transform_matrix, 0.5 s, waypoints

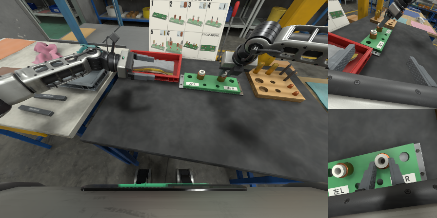R 534 -280 887, 46 -8 -88, -17 -98 0, 27. L 504 51 938, 7 -98 -21, -100 -7 0, 110. Base. Head 0 55. Camera 112 0 1204, 57 0 -82, 0 -100 0
right matrix: 0.869 -0.173 0.463 0.534 -0.154 -0.985 -0.079 -0.280 0.470 -0.003 -0.883 0.887; gripper: 0.027
left matrix: 0.013 -0.997 0.072 0.504 -0.209 -0.073 -0.975 0.051 0.978 -0.002 -0.209 0.938; gripper: 0.110
base: 0.000 0.000 0.000
head: 0.001 0.958

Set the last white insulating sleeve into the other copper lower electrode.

right matrix: 0.871 -0.173 0.460 0.534 -0.152 -0.985 -0.083 -0.280 0.467 0.002 -0.884 0.881; gripper: 0.019
left matrix: 0.013 -0.997 0.072 0.504 -0.209 -0.073 -0.975 0.050 0.978 -0.002 -0.209 0.938
